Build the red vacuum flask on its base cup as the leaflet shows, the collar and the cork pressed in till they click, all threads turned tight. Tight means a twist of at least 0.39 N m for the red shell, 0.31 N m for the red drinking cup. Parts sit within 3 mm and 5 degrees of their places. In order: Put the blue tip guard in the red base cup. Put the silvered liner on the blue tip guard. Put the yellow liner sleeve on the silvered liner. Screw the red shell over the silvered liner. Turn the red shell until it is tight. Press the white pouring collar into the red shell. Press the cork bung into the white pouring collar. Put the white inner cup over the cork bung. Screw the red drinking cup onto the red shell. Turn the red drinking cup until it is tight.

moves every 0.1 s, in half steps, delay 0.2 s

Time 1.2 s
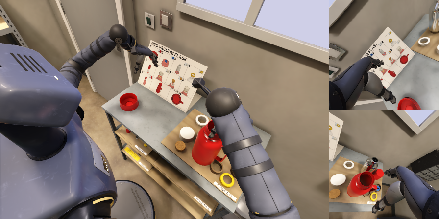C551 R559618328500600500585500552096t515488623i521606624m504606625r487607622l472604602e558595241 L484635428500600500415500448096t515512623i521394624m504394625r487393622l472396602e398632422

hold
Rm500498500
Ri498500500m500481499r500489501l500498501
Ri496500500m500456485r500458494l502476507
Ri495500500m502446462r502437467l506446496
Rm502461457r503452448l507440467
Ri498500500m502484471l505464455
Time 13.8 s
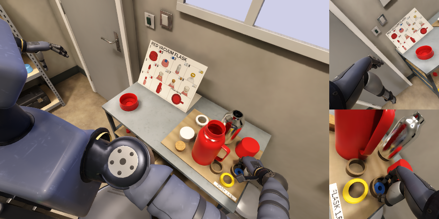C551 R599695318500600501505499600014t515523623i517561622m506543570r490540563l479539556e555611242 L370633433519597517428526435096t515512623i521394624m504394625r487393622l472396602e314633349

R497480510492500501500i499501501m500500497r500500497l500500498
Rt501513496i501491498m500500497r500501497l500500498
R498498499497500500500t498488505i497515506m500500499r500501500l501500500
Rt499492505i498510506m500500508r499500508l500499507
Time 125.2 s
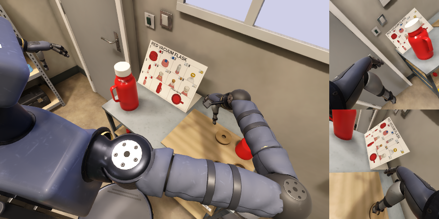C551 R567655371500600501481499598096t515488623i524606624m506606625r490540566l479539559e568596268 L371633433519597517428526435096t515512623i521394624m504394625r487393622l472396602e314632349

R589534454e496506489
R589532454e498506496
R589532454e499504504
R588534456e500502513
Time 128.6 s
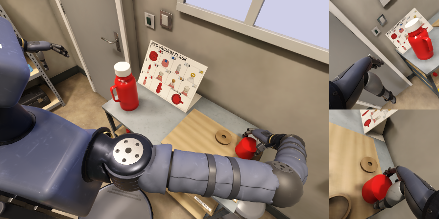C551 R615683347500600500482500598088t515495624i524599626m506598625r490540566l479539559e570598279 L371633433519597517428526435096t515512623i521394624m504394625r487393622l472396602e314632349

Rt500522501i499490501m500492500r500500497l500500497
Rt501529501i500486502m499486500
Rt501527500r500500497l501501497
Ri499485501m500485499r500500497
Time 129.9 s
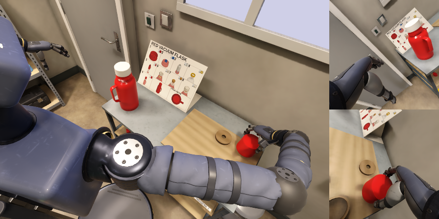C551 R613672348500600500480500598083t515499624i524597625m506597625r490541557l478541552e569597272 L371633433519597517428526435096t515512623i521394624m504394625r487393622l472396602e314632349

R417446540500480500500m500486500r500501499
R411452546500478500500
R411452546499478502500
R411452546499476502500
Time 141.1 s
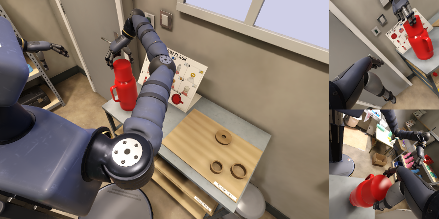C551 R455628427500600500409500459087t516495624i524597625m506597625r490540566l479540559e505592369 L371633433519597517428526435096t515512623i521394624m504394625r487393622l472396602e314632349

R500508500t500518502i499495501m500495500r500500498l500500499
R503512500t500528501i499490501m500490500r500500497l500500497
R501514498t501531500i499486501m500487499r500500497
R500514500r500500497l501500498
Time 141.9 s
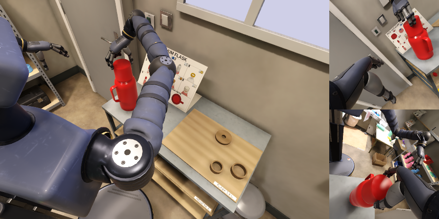C551 R455629427500600501409500459083t515497624i524595625m506595625r490540561l479540555e505592369 L371632433519597517428526435096t515512623i521394624m504394625r487393622l472396602e314632349

R503514500500590500500
R503512500500596500500t503530500r500501498l500501498
R500512500500598500500
R500514500500598500500
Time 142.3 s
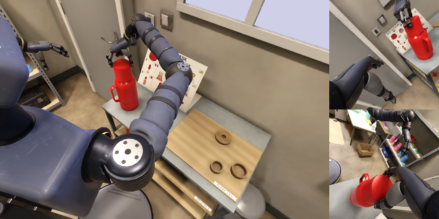C551 R455629427500600500402500517083t514498624i524595625m506595625r490541558l479541552e524595363 L371632433519597517428526435096t515512623i521394624m504394625r487393622l472396602e314632349

R500514500499596502500r499501499l500501499
R500514500499596502500
R498514499498596499500
R498514499498596499500
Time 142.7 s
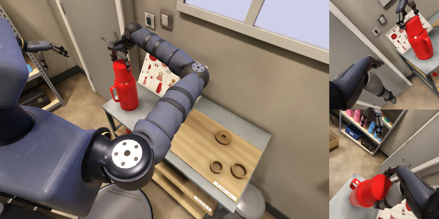C551 R455629427500600500437500577083t514497624i524595625m506595625r490542556l478542551e532588358 L371632433519597517428526435096t515512623i521394624m504394625r487393622l472396602e314632349

R498514499500596500500
R498514499500598500500t505529500r500501499
R500514500498598499500
R500514500498598499500
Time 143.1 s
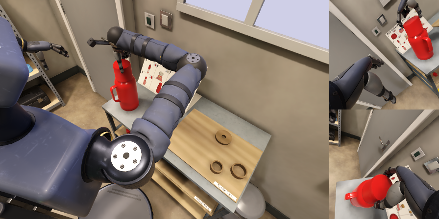C551 R455629427499600501493499600083t514498624i524595625m506595625r490542556l478542551e528583360 L371632433519597517428526435096t515512623i521394624m504394625r487393622l472396602e314632349

R498514499498598499500
R497514500498596499500
R497514500498596499500
R497512500498598499500
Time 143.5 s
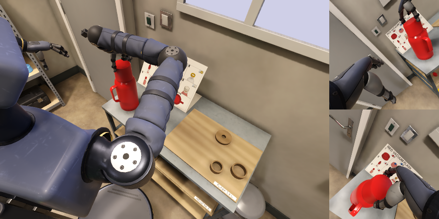C551 R455630427499600501560500580083t515498624i524595625m506595625r490543556l478542551e513581366 L371632433519597517428526435096t515512623i521394624m504394625r487393622l472396602e314632349

R498512499498580499500
R498512499498542499500
hold
R500512500
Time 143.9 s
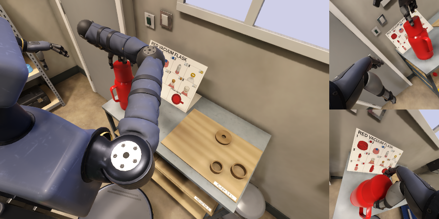C551 R455630427500600501595500531083t516498624i524596625m506595625r490543556l478542551e496584370 L371633433519597517428526435096t515512623i521394624m504394625r487393622l472396602e314632349

hold
R499510502t501516501i499491501m500492500e498494499
R499504502t500501500i500499500m500499500e500488497
R500500500t500499500i500501500m500501500e498488499
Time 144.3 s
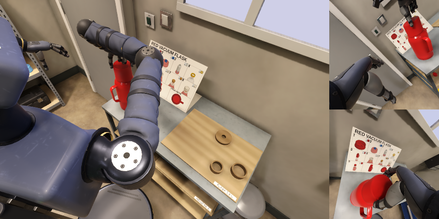C551 R455630427500600501596500529083t516497624i524596625m506595625r490543556l478542551e494583370 L371632433519597517428526435096t515512623i521394624m504394625r487393622l472396602e314632349

Rt500498500i500503500m500503500e498488499
Rt500497500i500504500m500504500
R498496499t500494500i500506500m500507500r500499502l500499501
R500494500500480500500m500505500r500499504l500498504
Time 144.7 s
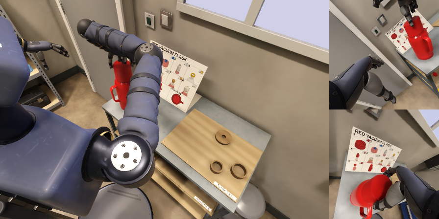C551 R455630427500600500596500529090t516494624i524600625m506599625r490543556l478542551e494581370 L371633433519597517428526435096t515512623i521394624m504394625r487393622l472396602e314632349

R500496500500438500500t499498500r500498507l501497504e558482489
R503500500500404500500l501499505
R504500498499392502500r500500502
R504500498499390502500r500500502l500500503
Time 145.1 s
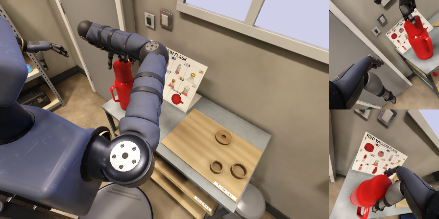C551 R454629427500600500583500556096t515489623i524604625m506604625r490541561l478539555e499579369 L370633433519597517428526435096t515512623i521394624m504394625r487393622l472396602e314632349

R500500500502390501500r500500502
R498500499502390501500r500500502l500500502
R500500500499392502500r500500502
R502500501499398502500l501500501e555528474
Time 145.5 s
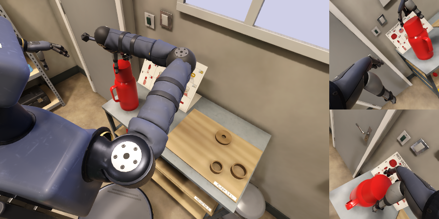C551 R455629427501600500516500599096t515490624i524604625m506604625r490541564l478539558e520580364 L371632433519597517428526435096t515512623i521394624m504394625r487393622l472396602e314632349

R502500501500404503500
R502498501500410503500
R499500502500412503500
R499500502499412502500
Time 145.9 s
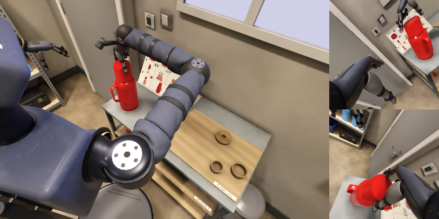C551 R455629426501600500445501583096t515490624i524604625m506604625r490541566l479539560e532586358 L371632433519597517428526435096t515512623i521394624m504394625r487393622l472396602e314632349

R500502500500410500500e467524520 Le500498500
R500500500500408500500
R500500500500406500500
R500502500500402500500
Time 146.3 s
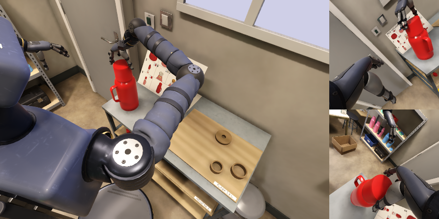C551 R455629427501600500403501524096t515490624i524604625m506604625r490541566l479539560e526594362 L371633433519597517428526435096t515512623i521394624m504394625r487393622l472396602e314632349

R499500502500402500500e391484538 Le500500500
R498498499500432500500
R498498499500472500500
hold
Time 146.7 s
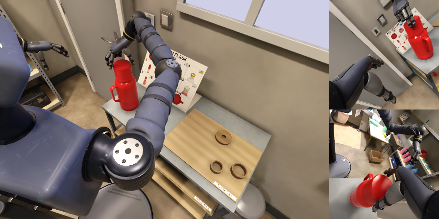C551 R455629427499600500407499464096t515490624i524604625m506604625r490541566l479539560e510594368 L371633433519597517428526435096t515512623i521394624m504394625r487393622l472396602e314632349

hold
hold
hold
hold
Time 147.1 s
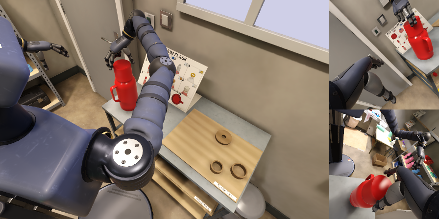C551 R455629426499600500409499459096t515490624i524604625m506604625r490541566l479539560e505593369 L371632433519597517428526435096t515512623i521394624m504394625r487393622l472396602e314632349

R499500502
hold
hold
hold
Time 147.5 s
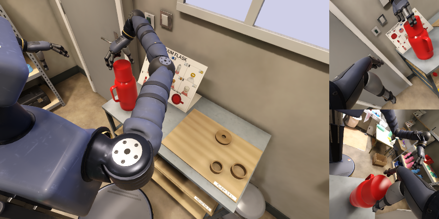C551 R455629427500600500409500459096t515490624i524604625m506604625r490541566l479539560e505593370 L371633433519597517428526435096t515512623i521394624m504394625r487393622l472396602e314632349

hold
Rt500507501i500495501m500495500
hold
Ri500495500m500495500
Rt500499500i500497499m500495500
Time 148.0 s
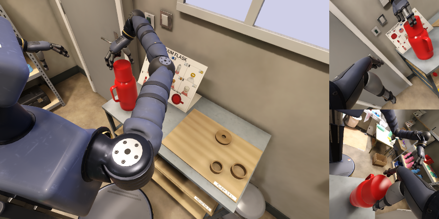C551 R455629427500600500409500459090t515495625i524600626m506600625r490541566l479539560e505593370 L371633433519597517428526435096t515512623i521394624m504394625r487393622l472396602e314632349

Ri500497499m500495500
R500502500i500501500m500499500
R500506500t500514502i500494501m500494500r500500499l500500499
R503512500t501532502i499486502m500486500r500500497l500500497
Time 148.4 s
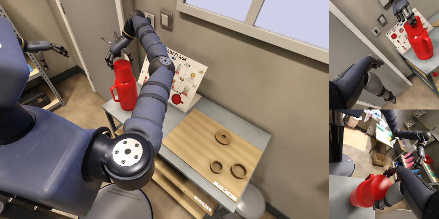C551 R454629427500600500409500459088t515493624i524596625m506596625r490541566l479539560e505593370 L371633433519597517428526435096t515512623i521394624m504394625r487393622l472396602e314632349

R501516498t502546497i499478501m500478498
R500520500r500500497l501500497
R500524500i498478501m500478498r500500497
R500526500l501501498
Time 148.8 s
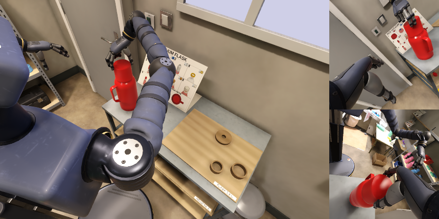C551 R455630427499600500409499459083t515498625i524595626m506595625r490540563l479539556e505594369 L371632433519597517428526435096t515512623i521394624m504394625r487393622l472396602e314632349

R502528501t502545496m500479498r500500497l500500498
R500530503
R500530503500514497500r500501497l500500498
R500532503498550496500
R502532504497582498500
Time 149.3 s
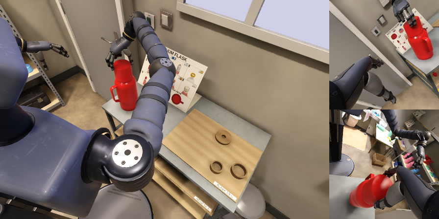C551 R455630427499600501409499459083t514497625i523594626m506595625r490540559l479540554e505594369 L371632432519597518428526435096t515512623i521394624m504394625r487393622l472396602e314632349

R503530502498594499500r500501498l500501499
R503532502498596499500
R502532501498598499500
R502534501497598500500r499501499l500501499
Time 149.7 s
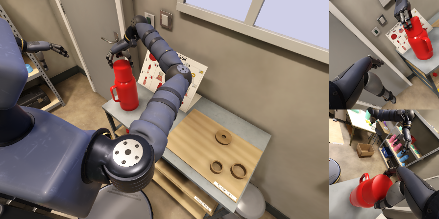C551 R455630427500600501400500508082t513497624i524594626m506595624r490541557l479540552e522597364 L371632432519597518428526435096t515512623i521394624m504394625r487393622l472396602e314632349

R502534501497596500500
R502534501496596499500
R502534501496596499500
R502536501496598499500
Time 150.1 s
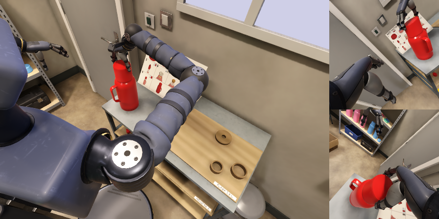C551 R454631427500600501430499571082t511497624i524594626m506595624r490543556l478542551e532593359 L371632432519597518428526435096t515512623i521394624m504394625r487393622l472396602e314632349

R502536501497598500500
R502536501498598499500
R502536501497598498500
R502534501496598499500
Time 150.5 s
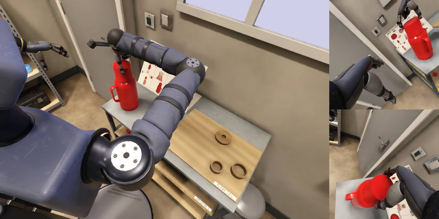C551 R454631427499600501502499600082t511498624i524595626m506596624r490543556l478542551e524586363 L371632432519597518428526435096t515512623i521394624m504394625r487393622l472396602e314632349

R502534501496596499500
R502534501496596499500
R503534500496598499500
R503532500496594499500
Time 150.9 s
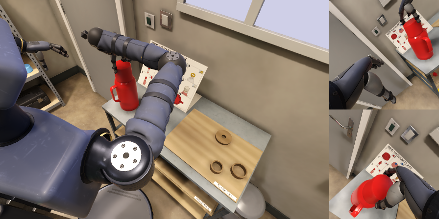C551 R454631427499600502560499580082t510498624i524595626m506596624r490543556l478542551e511586368 L371632432519597518428526435096t515512623i521394624m504394625r487393622l472396602e314632349

R501532498496564499500
Rt513542498
R502526497
hold
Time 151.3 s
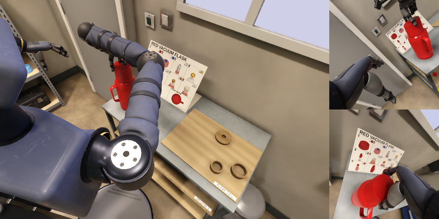C551 R454632427501600502594499533080t500501623i528595626m508597624r490543556l478542551e495589371 L371633433519597517428526435096t515512623i521394624m504394625r487393622l472396602e314632349

Re497500500
Rt514540499i495480501m498478499
R499522502497496500500t507519502i498490501m499489500
R499514502497482500500t500499500i500500501m500500501e514488498
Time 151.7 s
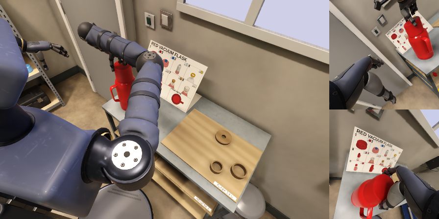C551 R455632427500600501595499531081t500500623i527595626m508597624r490543556l478542551e495588371 L371632432519597518428526435096t515512623i521394624m504394625r487393622l472396602e314632349

R500508503497474500500t499498500i500501500m500501500e521476496
R499502504499472502500t498498500i500502500m501502500e525474494
R499494502500476500500t498498500i500503500m501503500
R501492498500482500500t504494500i499507499m500508500r500499502l500499502e516478495
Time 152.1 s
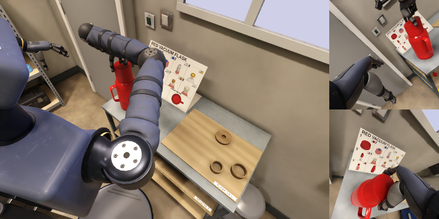C551 R455633427500600500590500544087t501496623i527597626m508599625r490543556l478542551e498584370 L371633433519597517428526435096t515512623i521394624m504394625r487393622l472396602e314632349

R502494497500488500500t510493500i498505499r500499503l500499503e511482496
Rt512494500i497504499m499503500r500498507l501498506
R500484500t509497500l501499504
R499464502r500500503l500500503e496472495
